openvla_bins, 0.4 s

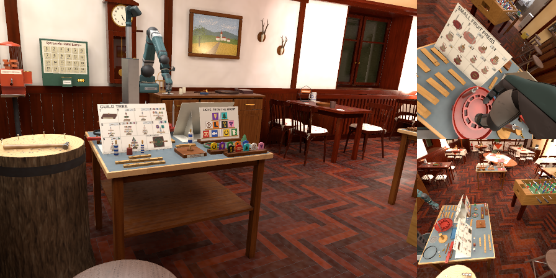R -311 -361 2309, -19 85 49, 43 52 -74, 14, tips 15 26 124, 16 68 125, 6 43 74. Base. Camera 1311, 5 -97 -25

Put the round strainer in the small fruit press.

128 128 128 128 128 128 39 128 128 128 128 128 128 128 128 128 121 128 125
